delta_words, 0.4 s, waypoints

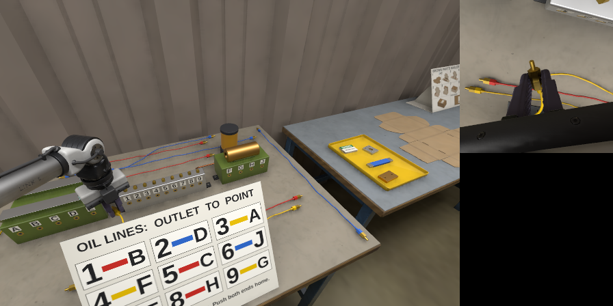R -338 510 386, -1 100 1, 67 0 74, 15. Base. Camera 630, 0 61 79, 100 0 0

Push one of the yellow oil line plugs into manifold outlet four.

R right 85 down 20 away 62 cw 24 close 15 B500500500
